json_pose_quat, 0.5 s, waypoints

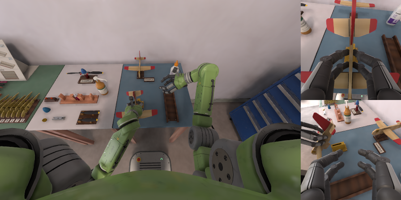R 520 -94 205, 21 74 -64, 96 -28 0, 36, tips 18 -27 147, 18 26 147, -18 26 146, -18 -26 147. L 424 84 132, 74 0 -68, 4 -100 4, 2, tips 18 9 146, 18 -9 146, -18 -9 146, -18 9 146. Base. Camera 101 -1 713, 53 -1 -85, -2 -100 0
{"right": {"position": [0.520, -0.094, 0.205], "rotation": [0.256, -0.724, -0.545, -0.336], "gripper": 0.036, "thumb": [0.018, -0.027, 0.147], "index": [0.018, 0.026, 0.147], "middle": [-0.018, 0.026, 0.146], "ring": [-0.018, -0.026, 0.147]}, "left": {"position": [0.424, 0.084, 0.132], "rotation": [0.011, 0.915, 0.028, 0.402], "gripper": 0.002, "thumb": [0.018, 0.009, 0.146], "index": [0.018, -0.009, 0.146], "middle": [-0.018, -0.009, 0.146], "ring": [-0.018, 0.009, 0.146]}, "base": [0.000, 0.000, 0.000]}

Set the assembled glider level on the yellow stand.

{"right": {"ring": [-0.018, -0.027, 0.147]}, "left": {"position": [0.461, 0.084, 0.151], "rotation": [0.049, 0.960, 0.024, 0.275], "gripper": 0.000, "thumb": [0.018, -0.005, 0.139], "index": [0.018, 0.011, 0.136], "middle": [-0.018, 0.010, 0.136], "ring": [-0.018, -0.010, 0.136]}}
